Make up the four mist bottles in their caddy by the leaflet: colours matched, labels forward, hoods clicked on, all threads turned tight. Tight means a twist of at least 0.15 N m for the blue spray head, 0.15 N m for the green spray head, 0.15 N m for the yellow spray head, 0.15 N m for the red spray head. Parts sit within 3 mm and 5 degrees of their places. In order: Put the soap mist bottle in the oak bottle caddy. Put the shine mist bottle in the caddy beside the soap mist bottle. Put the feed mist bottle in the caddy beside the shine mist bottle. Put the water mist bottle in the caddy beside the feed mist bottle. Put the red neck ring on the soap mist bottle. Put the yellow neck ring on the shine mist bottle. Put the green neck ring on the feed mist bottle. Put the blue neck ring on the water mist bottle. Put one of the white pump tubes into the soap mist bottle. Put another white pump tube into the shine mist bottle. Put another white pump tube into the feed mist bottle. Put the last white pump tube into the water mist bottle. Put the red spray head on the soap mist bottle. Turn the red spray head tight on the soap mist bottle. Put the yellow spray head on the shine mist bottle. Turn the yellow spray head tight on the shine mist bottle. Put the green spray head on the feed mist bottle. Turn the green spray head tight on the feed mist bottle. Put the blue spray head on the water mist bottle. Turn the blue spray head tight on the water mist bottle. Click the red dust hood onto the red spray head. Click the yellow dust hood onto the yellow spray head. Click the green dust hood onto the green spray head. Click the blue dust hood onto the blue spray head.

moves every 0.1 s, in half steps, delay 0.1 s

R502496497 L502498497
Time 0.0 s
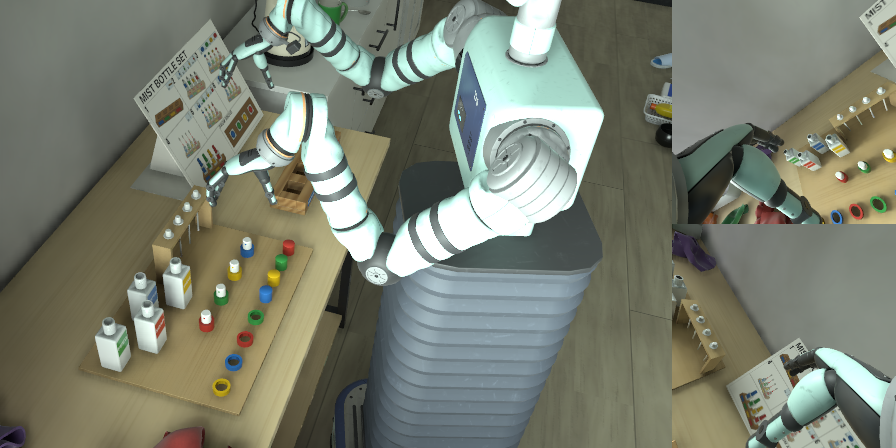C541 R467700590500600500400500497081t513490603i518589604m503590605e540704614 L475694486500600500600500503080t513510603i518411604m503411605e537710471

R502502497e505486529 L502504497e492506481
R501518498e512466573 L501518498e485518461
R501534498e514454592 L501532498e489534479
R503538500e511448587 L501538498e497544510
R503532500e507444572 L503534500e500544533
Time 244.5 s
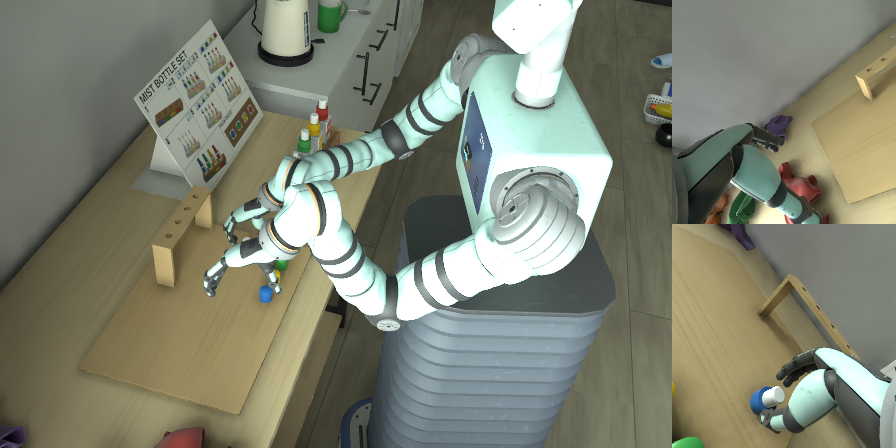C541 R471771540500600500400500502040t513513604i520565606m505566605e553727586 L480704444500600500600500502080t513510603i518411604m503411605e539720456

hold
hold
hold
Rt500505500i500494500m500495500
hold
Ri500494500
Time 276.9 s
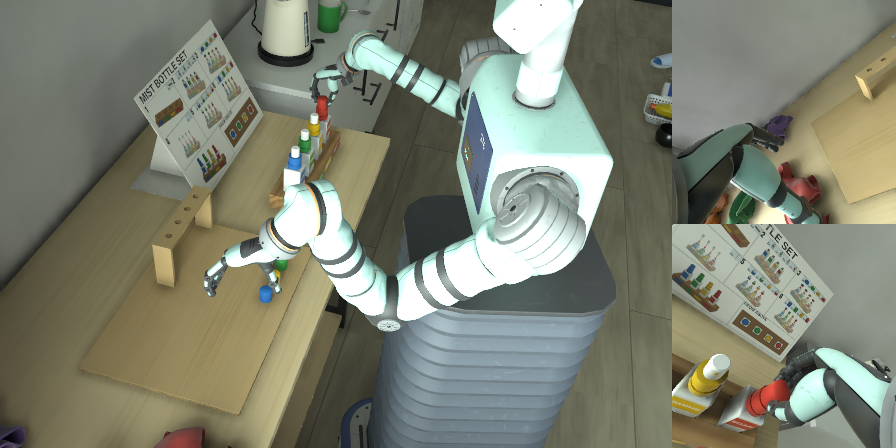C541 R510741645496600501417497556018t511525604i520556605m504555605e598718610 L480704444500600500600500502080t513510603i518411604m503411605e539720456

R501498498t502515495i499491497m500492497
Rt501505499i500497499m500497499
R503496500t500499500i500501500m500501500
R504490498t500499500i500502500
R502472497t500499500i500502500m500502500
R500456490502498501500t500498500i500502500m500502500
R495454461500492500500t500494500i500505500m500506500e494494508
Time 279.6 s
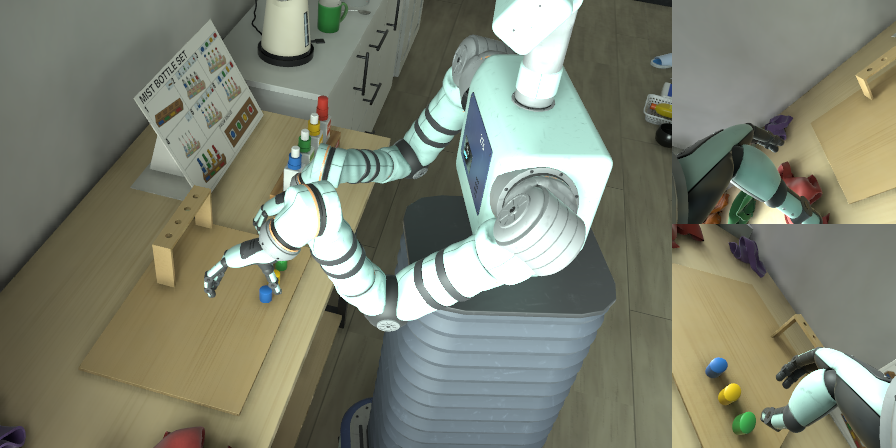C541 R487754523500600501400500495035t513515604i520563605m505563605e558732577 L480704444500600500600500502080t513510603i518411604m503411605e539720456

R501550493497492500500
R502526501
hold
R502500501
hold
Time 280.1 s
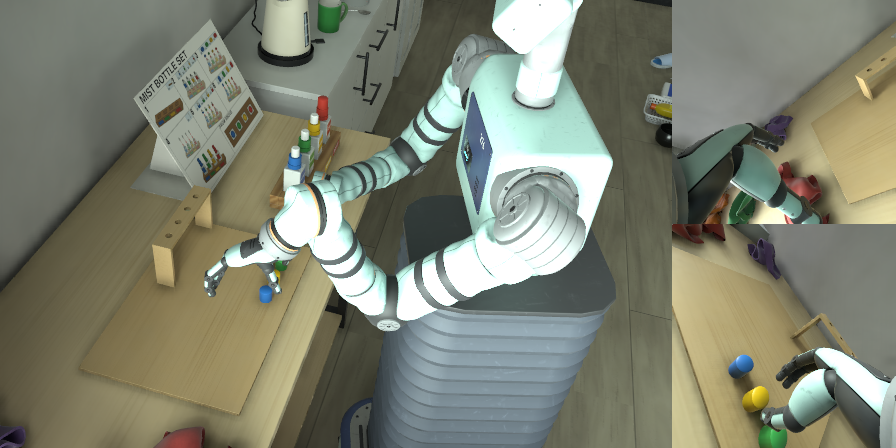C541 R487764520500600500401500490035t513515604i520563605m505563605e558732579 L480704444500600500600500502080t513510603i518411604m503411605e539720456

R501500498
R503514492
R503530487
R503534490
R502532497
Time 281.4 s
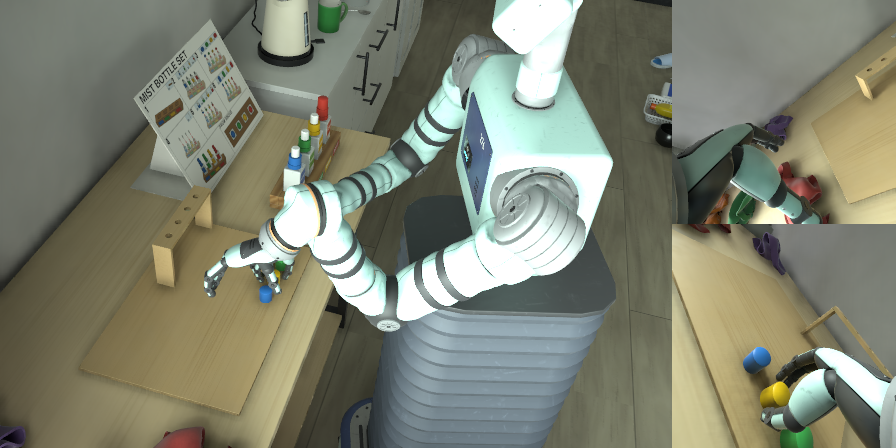C541 R487773519500600500401500490035t513515604i520563605m505563605e559732578 L480704444500600500600500502080t513510603i518411604m503411605e539720456

Rm500495500
Rt500504500i500495500m500495500
Rt500503500i500496500m500495500
Rt500504500i500496500m500495500
Rt500499500i500495500m500499500
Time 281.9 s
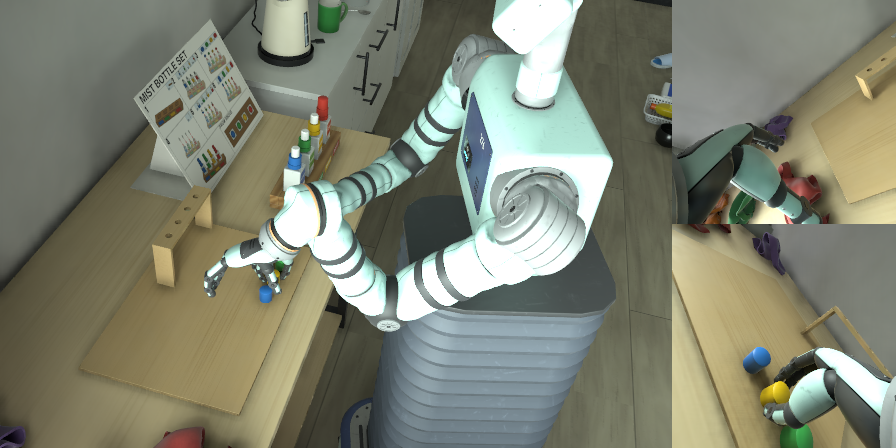C541 R487773519500600500401500490023t513521604i520556605m505556606e559732578 L480704444500600500600500502080t513510603i518411604m503411605e539720456

Rt500504499i500498500m500498499
Rt501512497i499495499m500494498
Rt502520494i499493497m499491496
R502484501t501516496i499494498m500493497
R502460504500502500500i499493498m500492497
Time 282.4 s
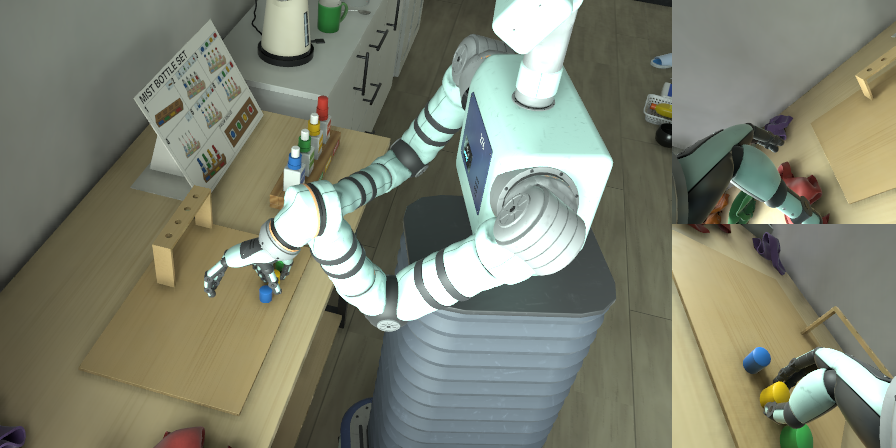C541 R487772519500600500401500490019t513523604i520555605m505554605e559732578 L480704444500600500600500502080t513510603i518411604m503411605e539720456

R507436521500508500500e502500504
R510416549500514500500t501516495i499492497m500492497
R515412572500516500500t502518494i498491497m499491496
R517418589501516498500t502520493i498490497m499490496
R518426600503516500500t502521493m499489496e524496531
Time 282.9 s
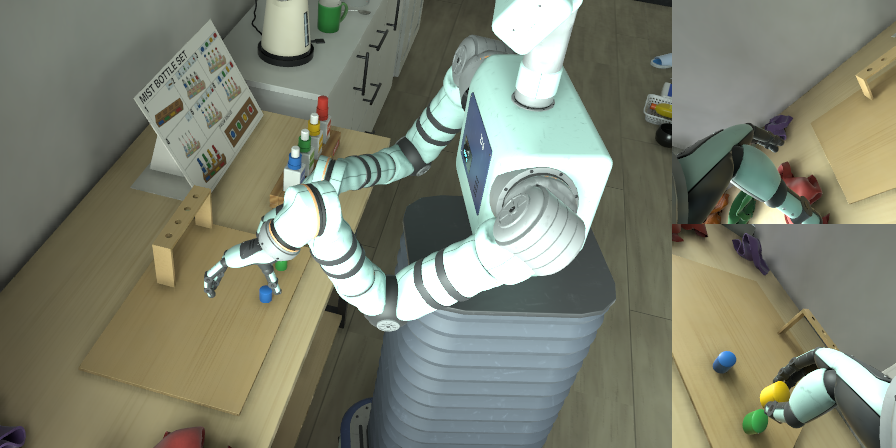C541 R489753531500600499400500500019t513523604i520555605m505554605e564733582 L480704444500600500600500502080t513510603i518411604m503411605e539720456

R519432606503518500500i498489497e523492538
R519438609501518498500
R519444612501518498500
R520450614503518500500
R521452616502518501500
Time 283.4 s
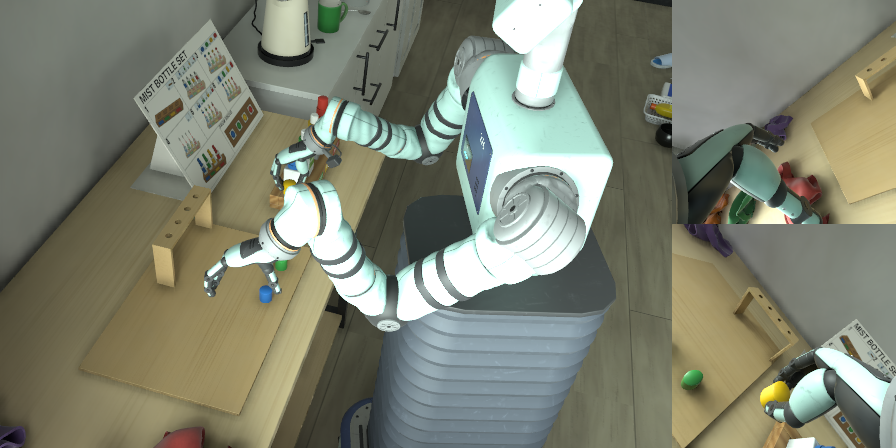C541 R494736561500600499401500516018t513523604i520554605m505554605e571730593 L480704444500600500600500502080t513510603i518411604m503411605e539720456

R522456618500518500500
R522462618501518498500
R522466618503518500500
R520470620503518500500
R520476620503518500500
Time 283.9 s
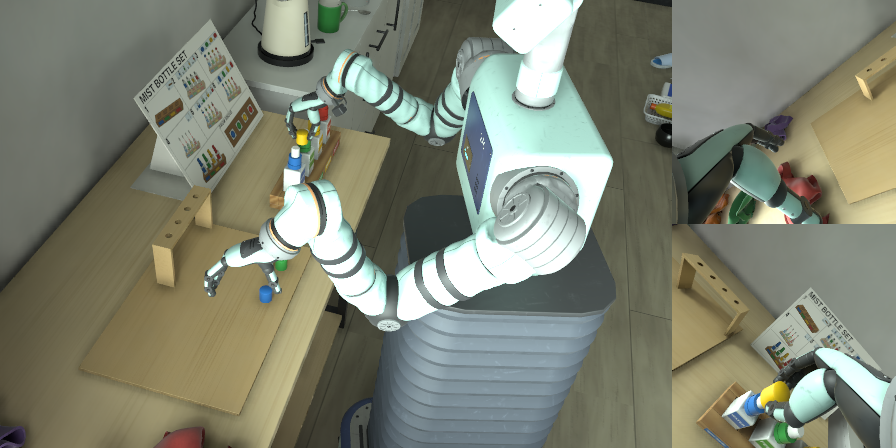C541 R499726594500600500405500532018t513523604i520554605m504554605e580723606 L480704444500600500600500502080t513510603i518411604m503411605e539720456

R522486621502518501500
R521502613500516500500e533490513
R520522602501516498500
R515536572503514500500
R509540537
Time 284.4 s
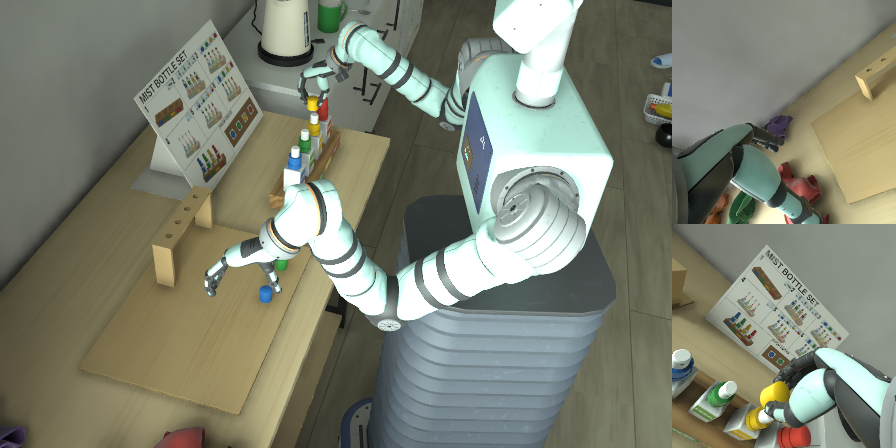C541 R504728624500600499411501546018t513523604i520554605m504554605e589721609 L480704444500600500600500502080t513510603i518411604m503411605e539720456

R504532511502504501500
hold
hold
hold
R501498498
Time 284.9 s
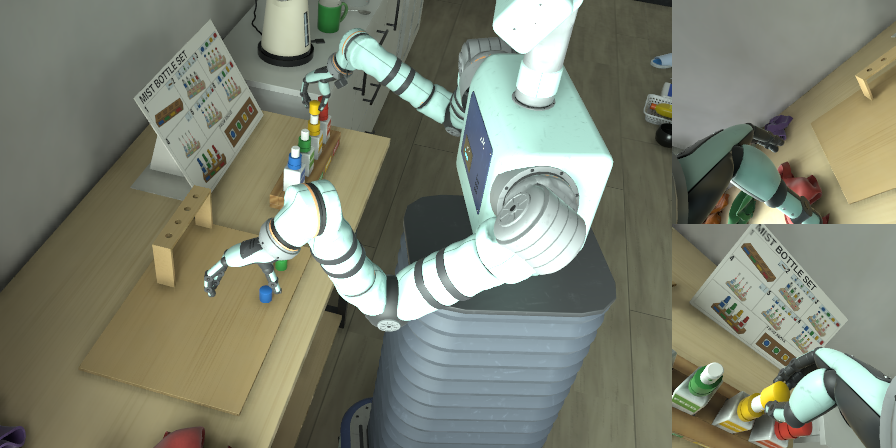C541 R504733627500600500412500548018t513523604i520554605m504554605e590722607 L480704444500600500600500502080t513510603i518411604m503411605e539720456

R501500498
R503504500
R503510500
R503514500
R502516497
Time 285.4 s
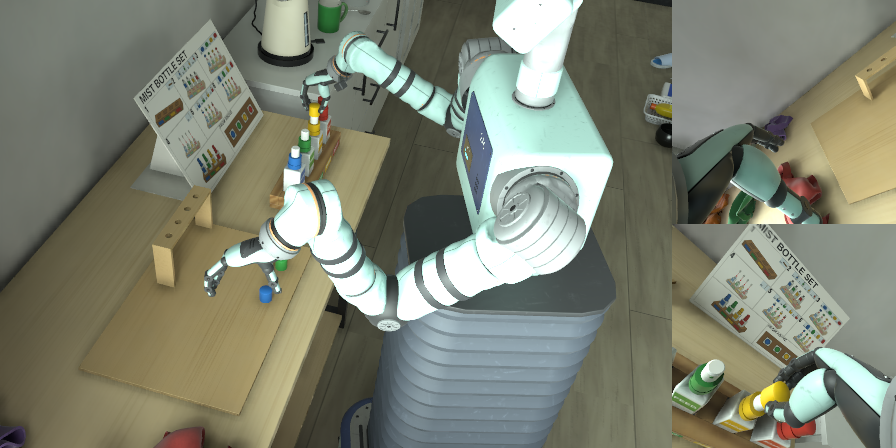C541 R504736628500600500412500548018t513523604i520554605m504554605e591723606 L480704444500600500600500502080t513510603i518411604m503411605e539720456

R502518497
R503520500
R503520500
R501516498
R502516497
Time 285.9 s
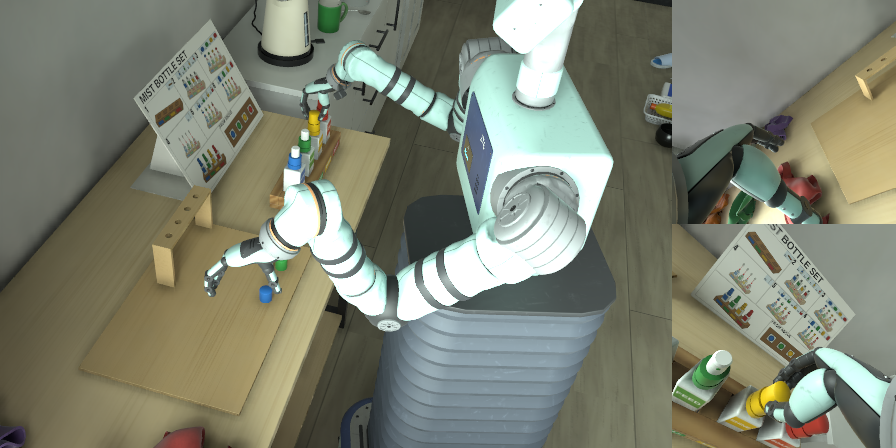C541 R504741628499600500412499548018t513523604i520554605m504554605e593724604 L480704444500600500600500502080t513510603i518411604m503411605e539720456

R501512498
R500502500
R500498500
hold
hold
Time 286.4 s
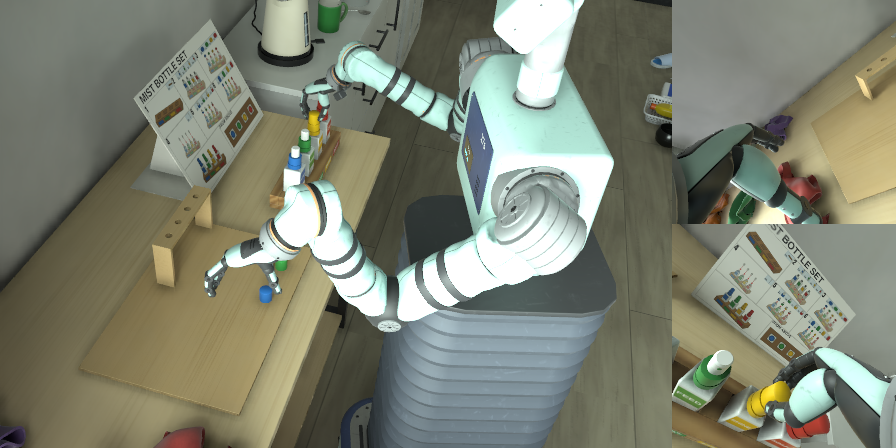C541 R504741628500600500412500548018t513523604i520554605m504554605e592724605 L480704444500600500600500502080t513510603i518411604m503411605e539720455

hold
R503498500t501511497i499495498m500495498
R503496500t500499500i500499500m500499500
Ri500501500m500501500
R501490498t500499500i500502500m500502500
R502472497t500499500i500502500m500503500
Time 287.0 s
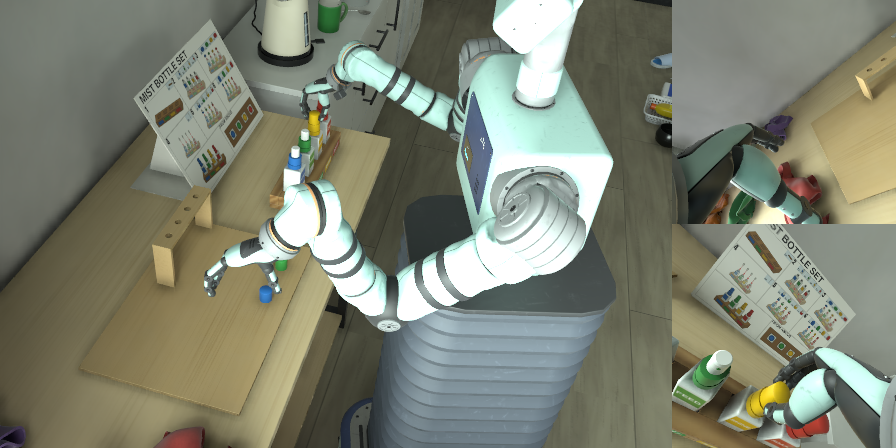C541 R504741628500600500412500548022t513521604i520556605m504555605e592724605 L480704444500600500600500502080t513510603i518411604m503411605e539720455

R502456491t500498500i500503500m500503500
R497454462500494500500t500493500i500507500m500507500e481498505
R491458430500488500500t500494500m501506500
R485472399500486500500t500496500i500504500
R482488380500482500500t500499500
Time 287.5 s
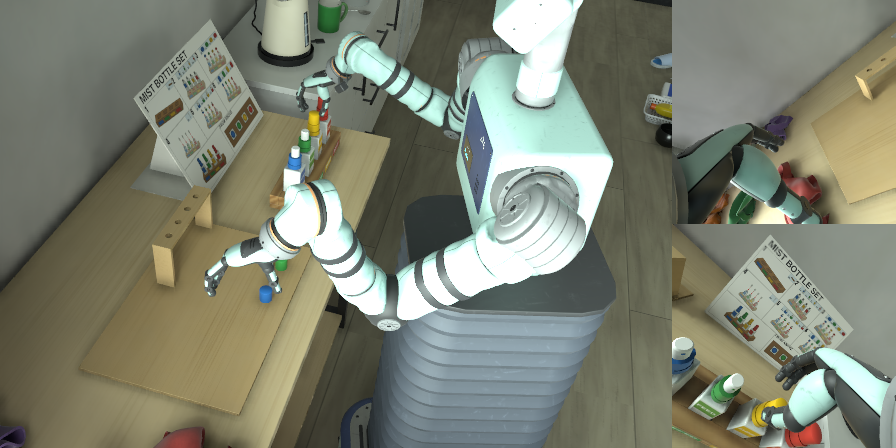C541 R502731614500600500409500542035t512515604i520563605m505563605e588724605 L480704444500600500600500502080t513510603i518411604m503411605e539720456

R483498372500482500500e466522469
R483504372498482499500e462526460
R483510372498480499500
R483514372500480500500
R483520372499482502500
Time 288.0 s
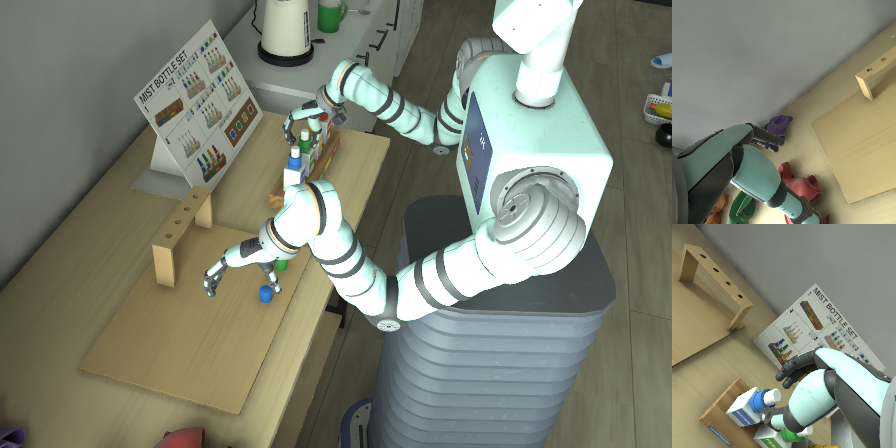C541 R497734579500600501403500525035t512515604i520563605m505563605e578730595 L480704444500600500600500502080t513510603i518411604m503411605e539720456

R483524375497482500500
R484530378498480499500
R484538381498480499500
R483548385497482500500
R485558392499482502500e477502477
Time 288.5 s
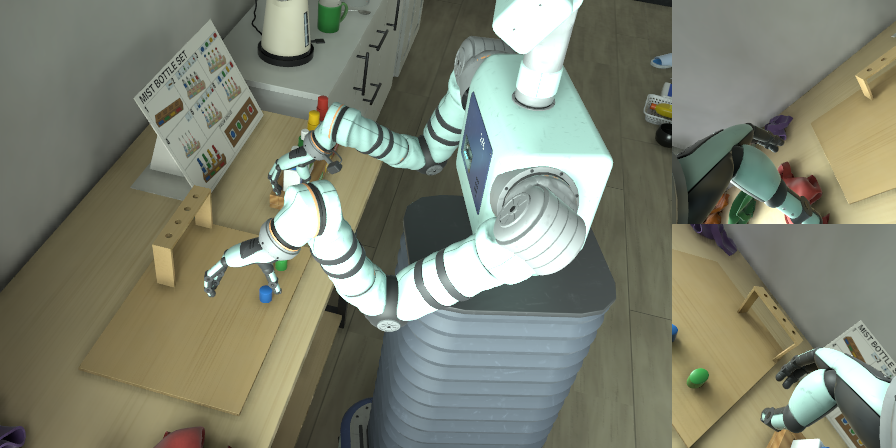C541 R492744546501600501400500508035t512515604i520563605m505563605e569734581 L480704444500600500600500502080t513510603i518411604m503411605e539720456

R490572416499482502500e486498499
R493582444497484500500e494496511
R498572473497488500500e499496517
R501552493499492502500e502494520
R502526501
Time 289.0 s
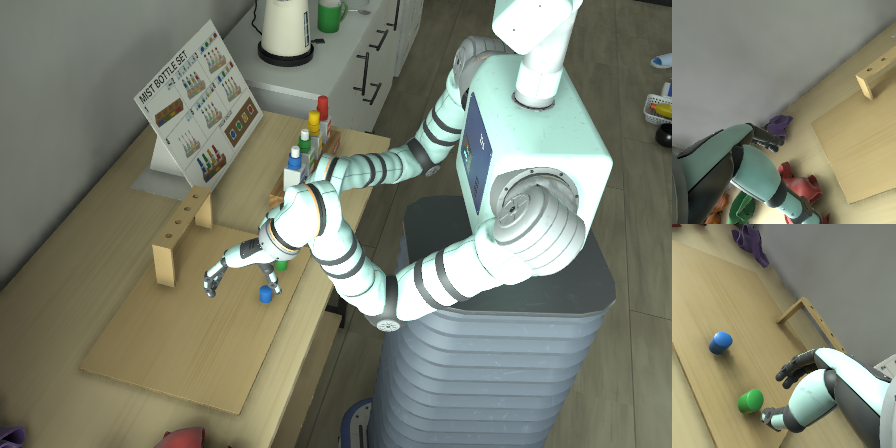C541 R490763532500600501400500496035t512515604i520563605m505563605e567733583 L480704444500600500600500502080t513510603i518411604m503411605e539720456

R503506502
hold
hold
R502514491
R501530486
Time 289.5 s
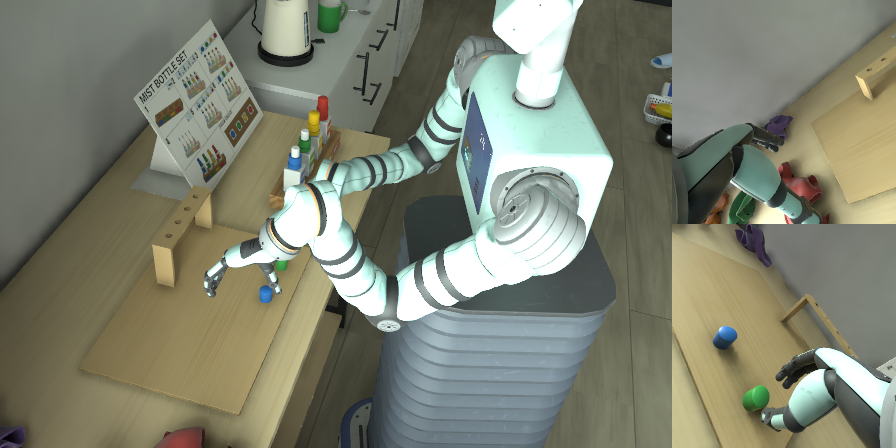C541 R490766532500600501400500495035t512515604i520563605m505563605e568733583 L480704444500600500600500502080t513510603i518411604m503411605e539720456

R501534488
R502532497
R503518500
hold
hold
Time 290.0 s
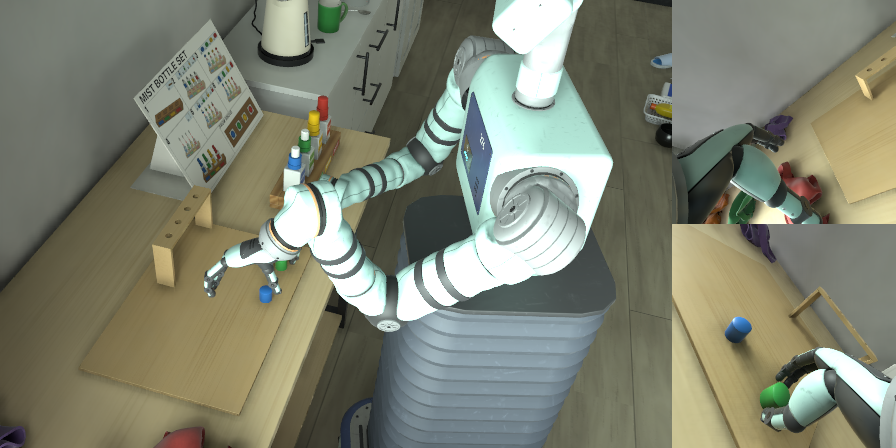C541 R490772531500600500400500495035t512515604i520563605m505563605e568734582 L480704444500600500600500502080t513510603i518411604m503411605e539720456

hold
Rt500505500i500495500m500495500
hold
Rt500505500i500495500m500495500
Rt500504500i500494500m500495500
Rt500504500i500495500m500495500
Ri500494500m500495500
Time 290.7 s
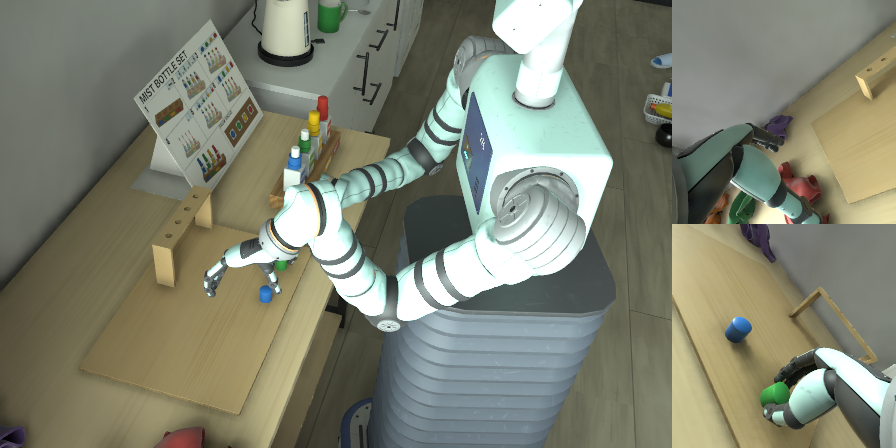C541 R490772531500600500400500495023t513521604i520556606m505557606e568734582 L480704444500600500600500502080t513510603i518411604m503411605e539720456

Rt501500500i500499500m500499500
Rt501508498i499496498m500496498
Rt502517495i498492497m500493496
Rt502522493i498490497m500490496
R502486504m500491496
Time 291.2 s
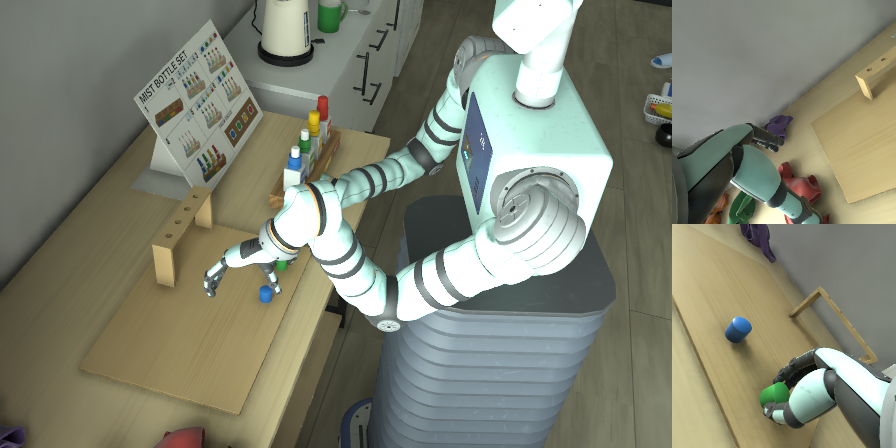C541 R490772531500600500400500495019t513522604i520554605m505554605e568734582 L480704444500600500600500502080t513510603i518411604m503411605e539720456

R503464510500502500500t501521493i499489497
R506440528500508500500
R510424556500512500500e512496520
R510418579500516500500e514492531
R513418591500516500500
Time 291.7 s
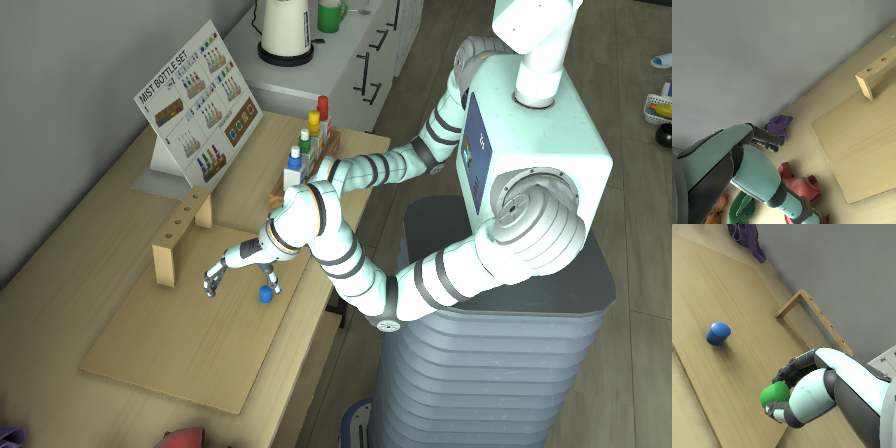C541 R491759540500600500400500502018t512523604i521554605m505554605e571733586 L480704444500600500600500502080t513510603i518411604m503411605e539720456

R513422597500516500500
R512428601501518498500
R514432602501518498500
R514434605503516500500e509482540
R514438605503516500500e507476546
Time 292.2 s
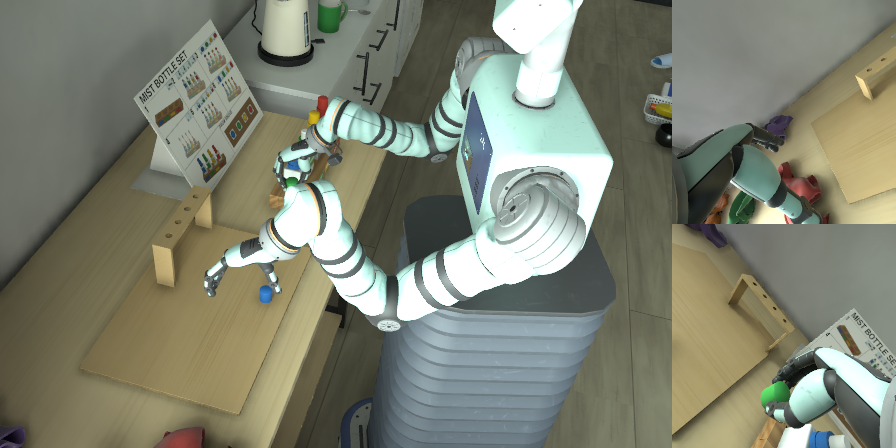C541 R495739567500600499402500518018t512523604i521554605m505554605e576729596 L480704444500600500600500502080t513510603i518411604m503411605e539720456

R515442608501518498500
R515448614500518500500
R516458616502518501500
R516478606503516500500t503520493i497489496
R514504589503514500500
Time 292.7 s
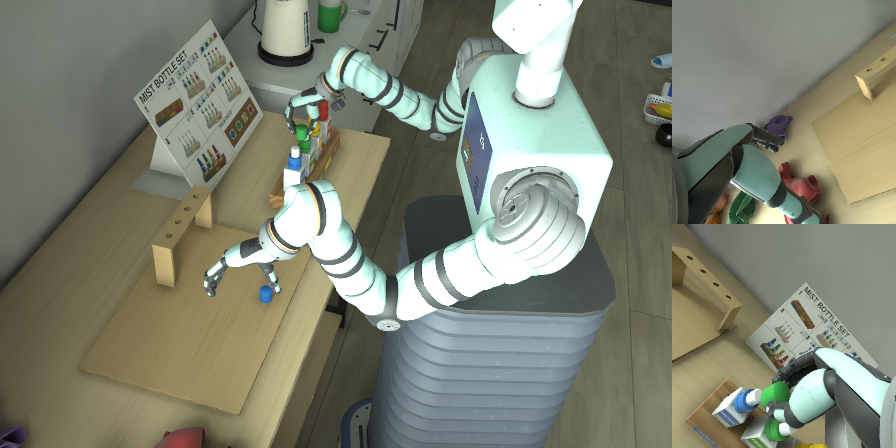C541 R498727598500600499406500533018t512523604i521554605m505554605e581722608 L480704444500600500600500502080t513510603i518411604m503411605e539720456

R509524563503512500500e526504495
R505534529502508501500
R502530507
hold
R502500497
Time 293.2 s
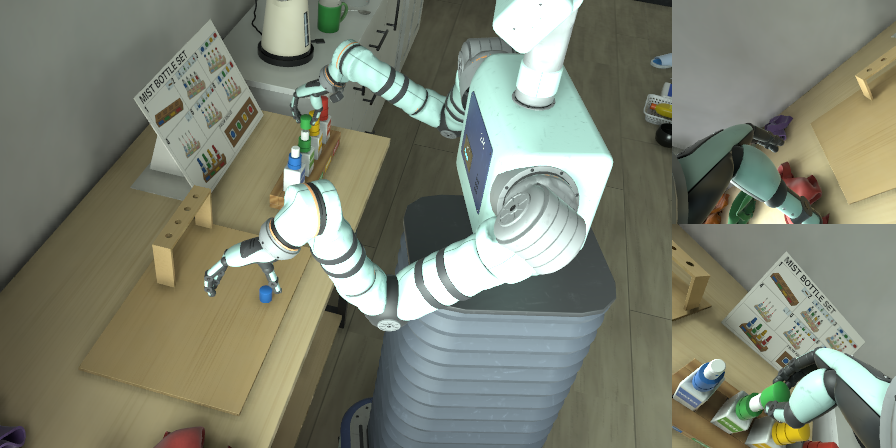C541 R499734610500600500408500540019t513523604i520554605m505554605e587723606 L480704444500600500600500502080t513510603i518411604m503411605e539720456

hold
hold
R501502498
R501506496
R501512496
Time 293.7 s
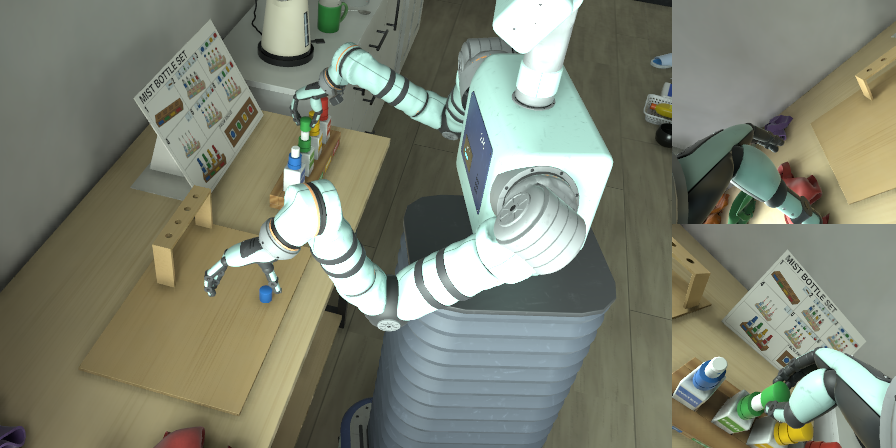C541 R499735609499600500408499540019t513523604i520554605m505554605e587724606 L480704444500600500600500502080t513510603i518411604m503411605e539720456

R501516498
R501518498
R502520497
R502518497
R503516500
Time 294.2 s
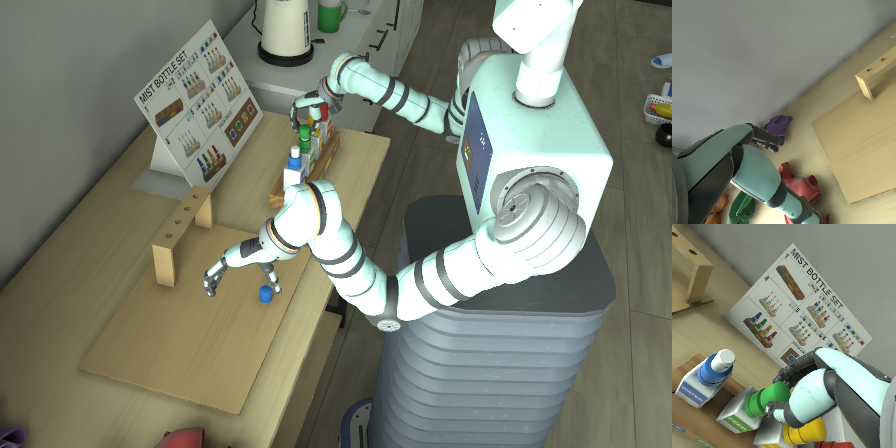C541 R499741609499600500408500540018t513523604i520554605m505554605e589725604 L480704444500600500600500502080t513510603i518411604m503411605e539720456

R503514500
R501516498
R501508498
R503498500
R502498501
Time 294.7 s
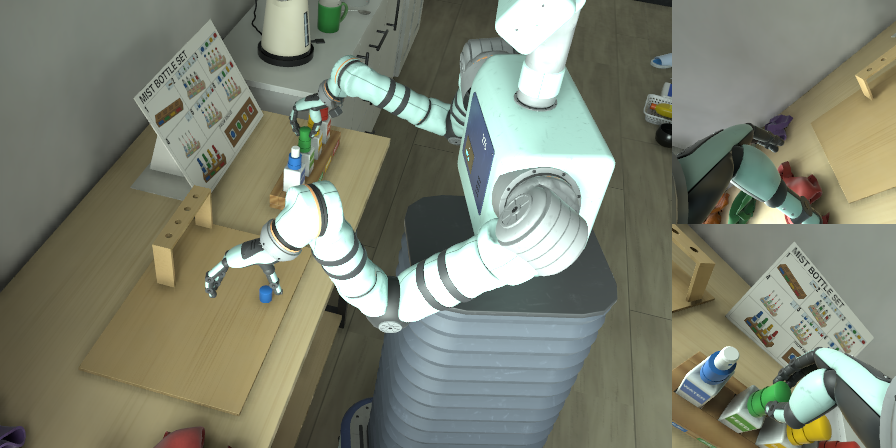C541 R499741609499600500408499540018t512523604i520554605m505554604e589725603 L480704444500600500600500502080t513510603i518411604m503411605e539721455

hold
hold
hold
R501498498t501510498i499494499m500495499
R501496498t500499500i500499500m500499500
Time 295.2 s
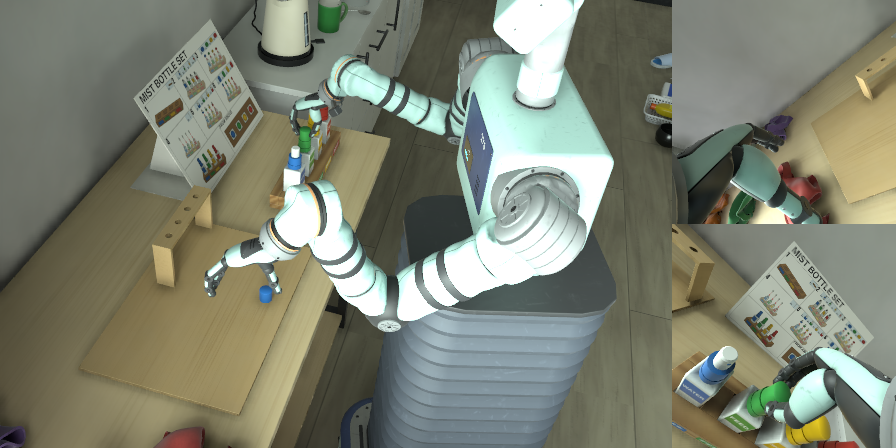C541 R499741609499600500408499540019t512523604i520554605m505554605e589725603 L480704444500600500600500502080t513510603i518411604m503411605e539720455

Ri500501500m500501500
R501492498t500499500i500502500m500502500
R502472497t500499500i500503500m500503500
R502456491t500498500i500503500m500503500
R497454462500494500500t500494500i500506500m500506500
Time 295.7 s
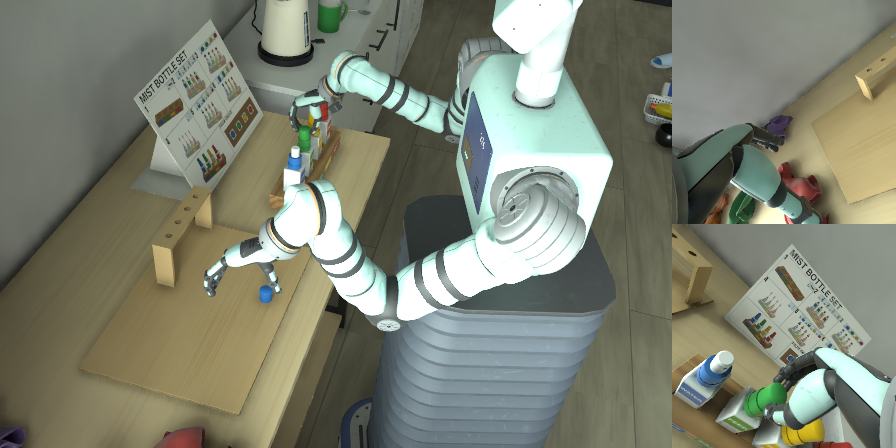C541 R499736609499600500408499540025t512520604i520557605m505558605e587724605 L480704444500600500600500502080t513510603i518411604m503411605e539720456

R491462427500488500500t500495500
R486478398501484498500
R481494378498482499500m500502500e448522462
R480504373498482499500
R481508371500482500500
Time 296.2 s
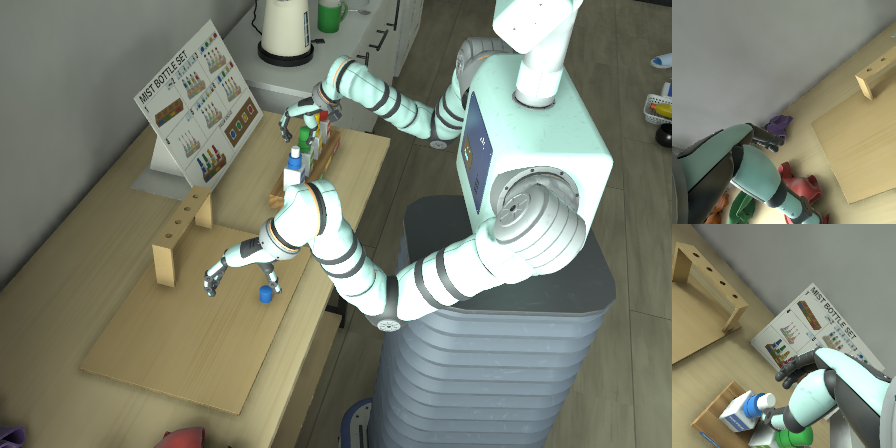C541 R495732581500600500403500526035t512515604i520562606m505563605e575728598 L480704444500600500600500502080t513510603i518411604m503411605e539720456

R483514372500482500500
R482518374497480500500
R480522376497480500500
R482526377499482502500
R482532377499482502500e462504455
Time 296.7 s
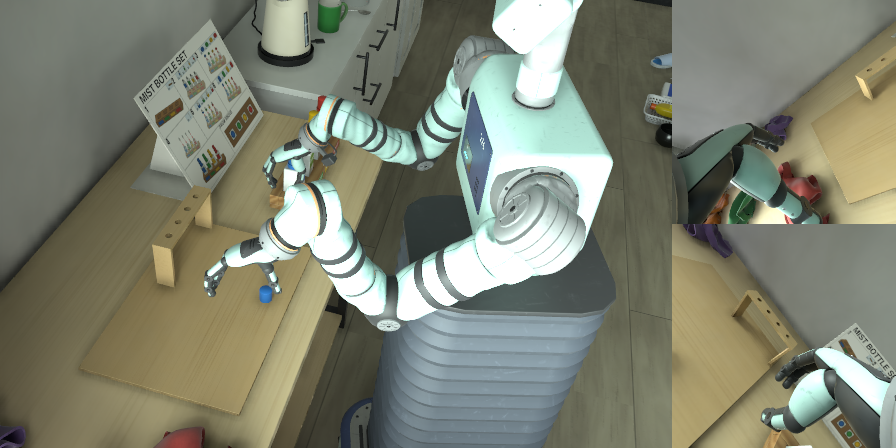C541 R489739547500600501400500509035t512515604i520562606m505563605e564733582 L480704444500600500600500502080t513510603i518411604m503411605e539720456

R484538378498480499500e461500459
R484546384498480499500e462496460
R483554388497482500500e466494463
R485564402499482502500e469494471
R488570422499484502500e475492483
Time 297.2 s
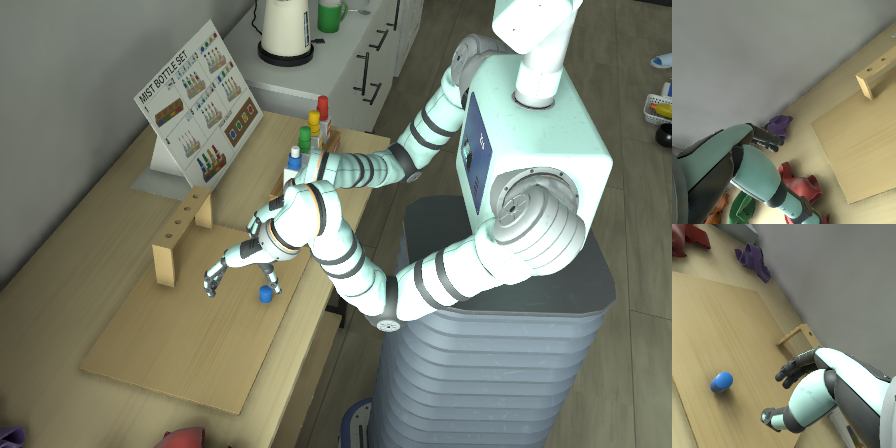C541 R485753515500600501400501491035t512515604i520562606m505563605e554732571 L480704444500600500600500502080t513510603i518411604m503411605e539720456

R494562452497488500500
R499548482497492500500
R500526497
hold
hold
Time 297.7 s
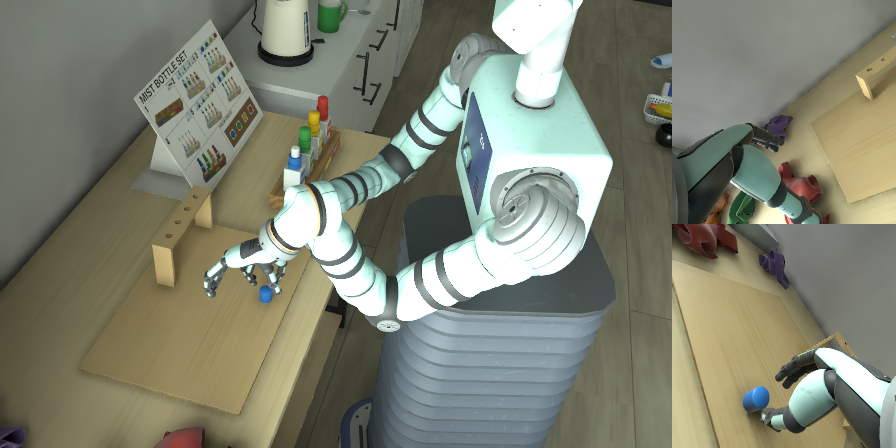C541 R483764508500600501401500485035t512515604i520562606m505563605e552731570 L480704444500600500600500502080t513510603i518411604m503411605e539720456

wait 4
R502498501
hold
hold
R503514492
R504530485
R503534490
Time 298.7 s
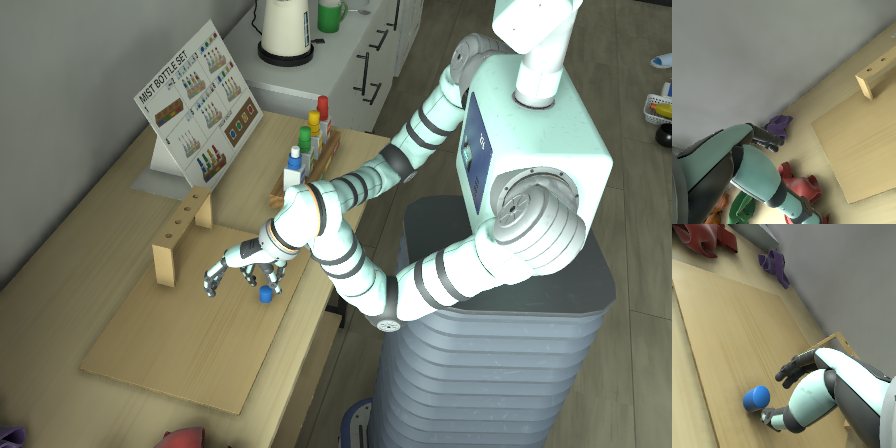C541 R483767508500600500401500485035t512515604i520562606m505563605e552731569 L480704444500600500600500502080t513510603i518411604m503411605e539720456

R502532497
R503518500
hold
hold
hold
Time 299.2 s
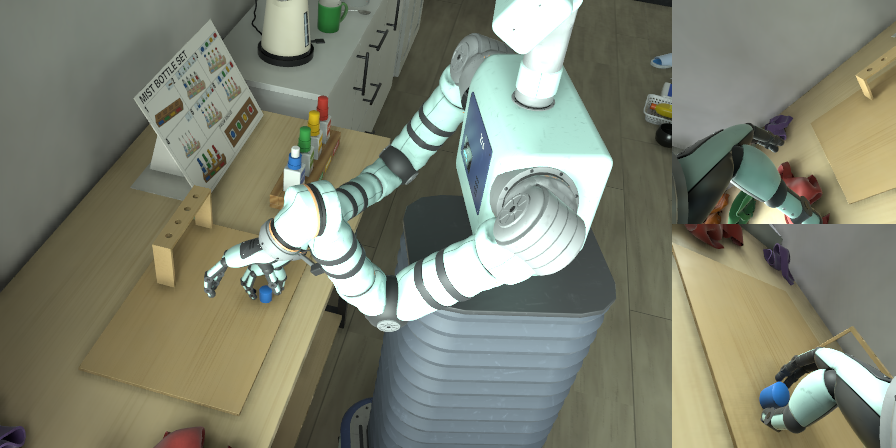C541 R484772507500600500401500485035t512515604i520562606m505563605e552731569 L480704444500600500600500502080t513510603i518411604m503411605e539720456

Rt500505500i500494500m500495500
hold
Ri500494500
Rt500504500i499494500m500495500
Rt500504500i500494500m500496500
Ri500494499m500495500
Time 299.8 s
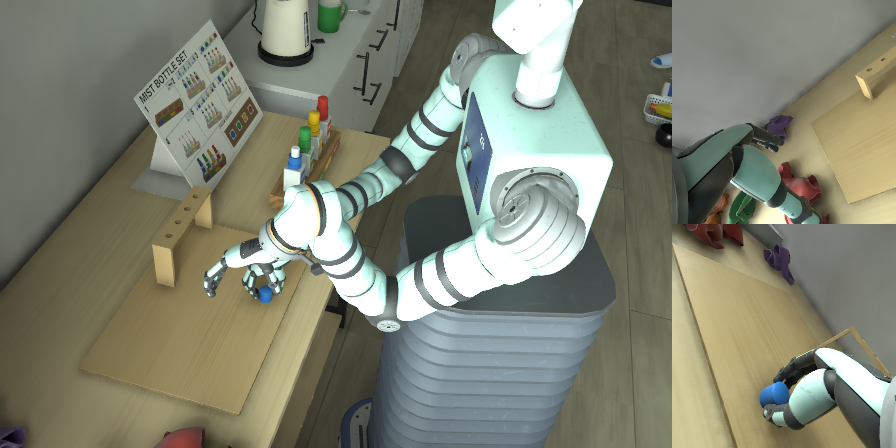C541 R484772507500600500401500485023t512520604i520555606m505557605e552731569 L480704444500600500600500502080t513510603i518411604m503411605e539720456

Rt500499500i500499499m500495500
Rt501503499i499496499m500499499
Rt502513497i498493498m500496498
Rt502521494i498490497m500494497
R502486504t501517496i499492498m500495498
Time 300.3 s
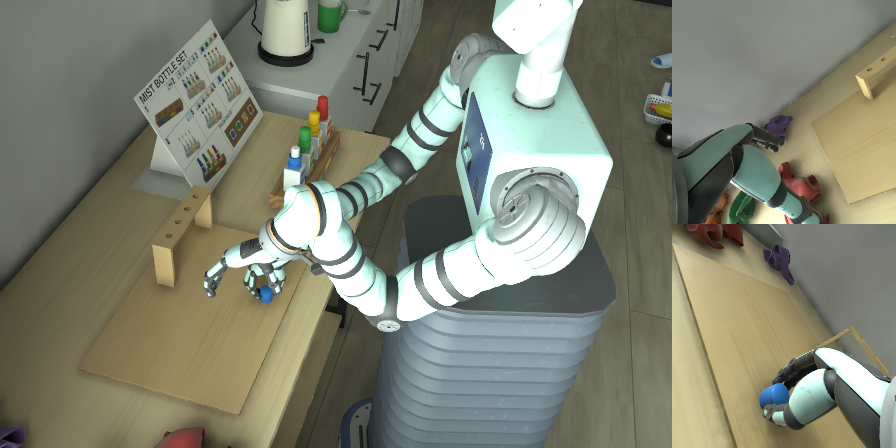C541 R484772507500600500401500485020t513521604i520553605m505554605e552731569 L480704444500600500600500502080t513510603i518411604m503411605e539720456

R503466510499502502500i499491498m500494498
R505446532500508500500e506502518
R509432563500512500500t502517495i498490497m499492497e515502532
R514428587500514500500t502519494i498489496e526502541
R515432598500516500500t502521493m499490496e530500543
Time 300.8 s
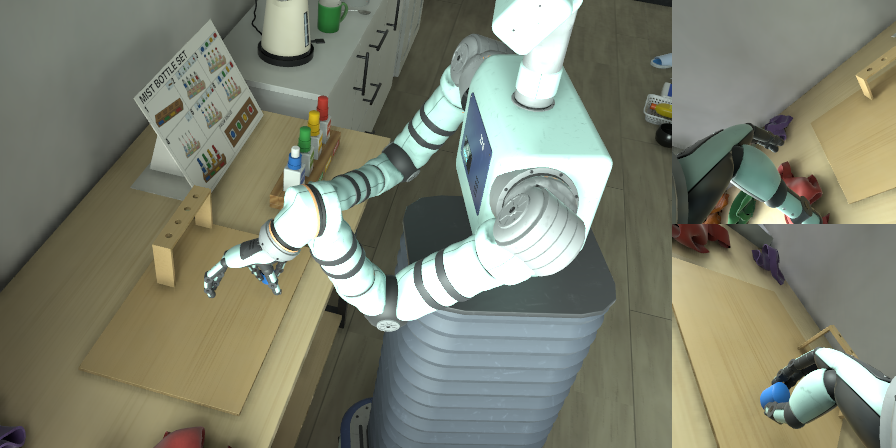C541 R485760516500600499400500491019t512522604i521552606m505554605e556732576 L480704444500600500600500502080t513510603i518411604m503411605e539720456

R516438604501518498500i498489496e530500543
R516442606503518500500
R515444608503516500500
R515446608501516498500
R516450609501518498500e527488547
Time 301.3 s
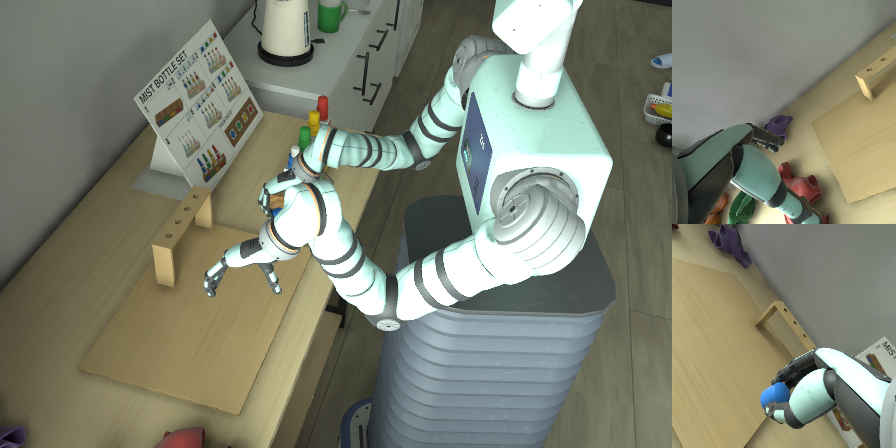C541 R489744545500600499400500507018t512522604i521552606m505554605e565731588 L480704444500600500600500502080t513510603i518411604m503411605e539720456

R517452612503518500500
R515454614502516501500
R515460614500516500500
R516468609501518498500
R517476602503516500500
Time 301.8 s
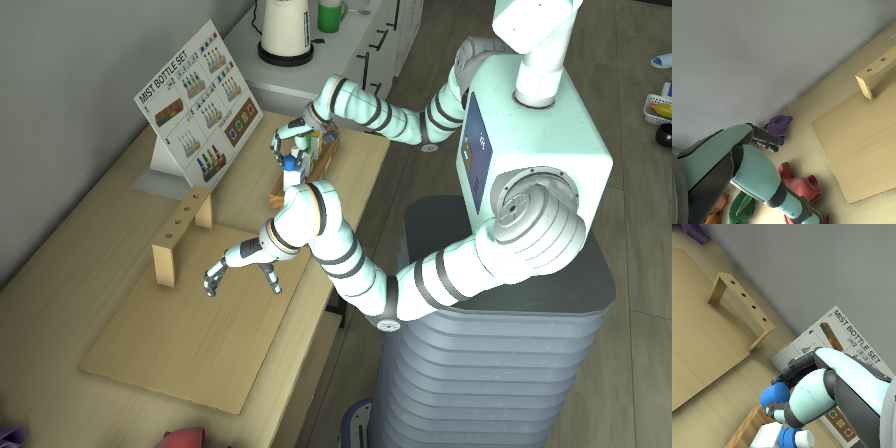C541 R492732576500600499402500522018t512522604i521552606m505554605e573725601 L480704444500600500600500502080t513510603i518411604m503411605e539720456

R512492578503512500500
R508512545
R505516519500504500500
Rt503517495i497491497m500492497
R501500498t503514496i498492497m500493497
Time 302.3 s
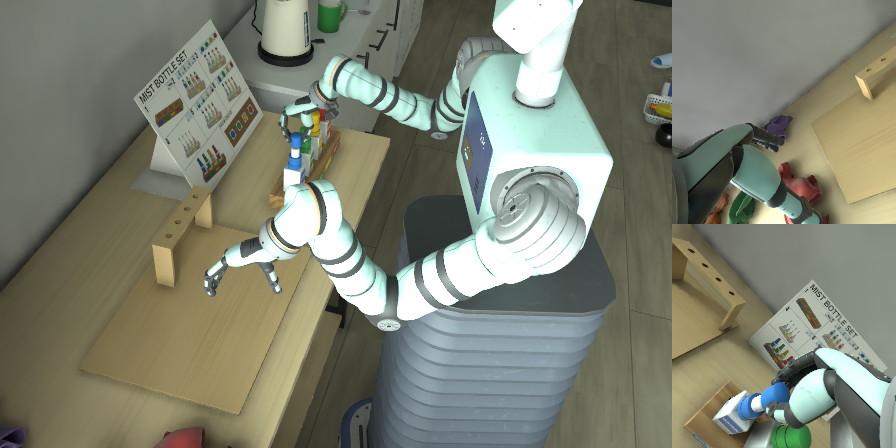C541 R494733591500600499405500530018t512522604i521552606m505554605e579723606 L480704444500600500600500502080t513510603i518411604m503411605e539720456

R501498498
hold
R502498497t501515496
R501502496
R501508496t501516495i498491497
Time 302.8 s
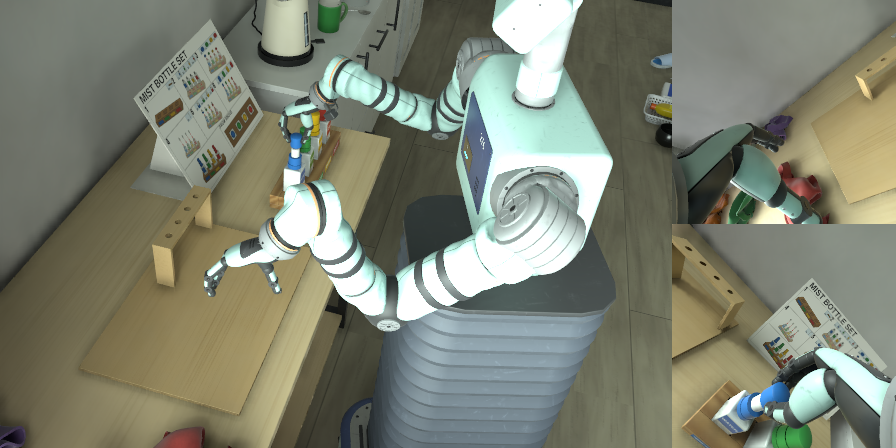C541 R494734591500600500405500530018t513522604i521552605m505554605e579724605 L480704444500600500600500502080t513510603i518411604m503411605e539720456

R501514498t501517495
R501518498
R502520497t501518495
R502520497i498490497
R503518500t502518494m500492497
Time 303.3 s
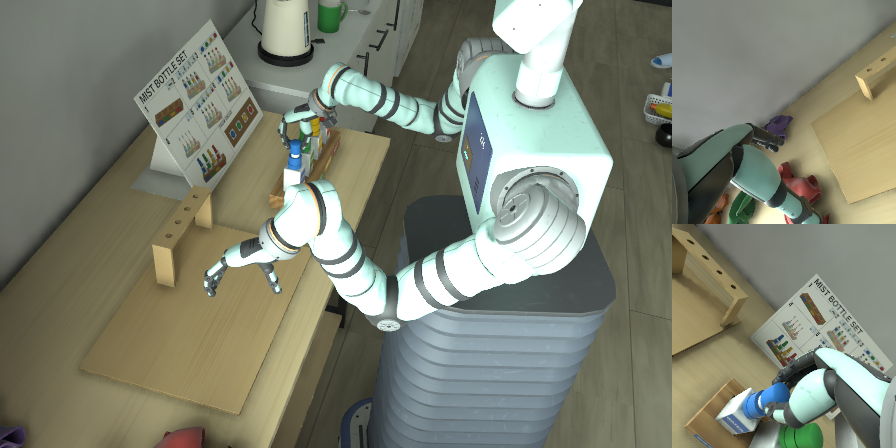C541 R494739591500600500405500530018t512522604i520552605m505554605e582725604 L480704444500600500600500502080t513510603i518411604m503411605e539720456

R501514498t502519494
R501516498t502520494
R501512498t502521493i498489496m500491496
R503500500m500491497
R502496501
